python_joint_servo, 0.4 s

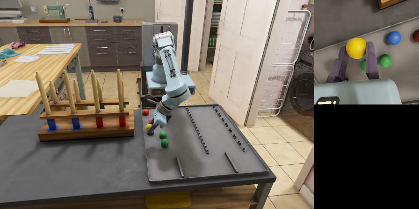R joints 10 60 15 58 -74 87 -91, 719 -149 956, -7 -54 -84, -99 13 0, 32. Torso joints 549. Base. Camera 1456 -220 1478, -86 11 -49, 12 99 1
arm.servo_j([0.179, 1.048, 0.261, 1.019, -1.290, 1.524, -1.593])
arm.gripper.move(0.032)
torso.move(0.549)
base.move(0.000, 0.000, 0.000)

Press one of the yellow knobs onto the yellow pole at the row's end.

arm.servo_j([0.250, 0.799, 0.269, 1.294, -1.250, 1.495, -1.580])
arm.gripper.move(0.000)
